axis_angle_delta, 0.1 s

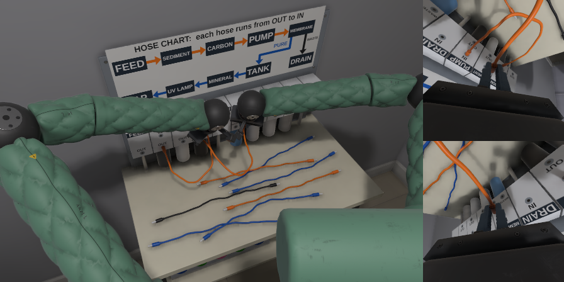R 793 -134 1002, 50 -12 -86, 43 89 13, 12. L 738 54 1049, 52 13 -85, -52 83 -19, 12. Camera -41 217 1827, 68 -18 -71, -28 -96 -3

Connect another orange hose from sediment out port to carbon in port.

right position: -0.7 5.3 1.3; rotation: 0.10 -0.03 0.99 6.5; gripper: 0.0
left position: 0.2 4.2 0.5; rotation: -0.16 -0.06 -0.99 5.6; gripper: 0.0
